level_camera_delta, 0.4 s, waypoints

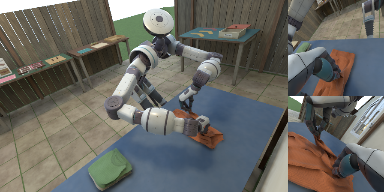R 262 788 690, 19 96 19, 73 -26 63, 0, tips 21 48 154, 28 66 156, 5 60 154. L 211 726 854, 18 98 -5, 98 -18 0, 0, tips 21 -48 154, 32 -61 155, 6 -61 153. Base. Camera 828, -8 56 83, 99 15 0

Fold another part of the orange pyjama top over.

R500500500498500501500t504532487i500476490m501491496 L470530505500511494501t504469487i496519492m501507496 B499500500
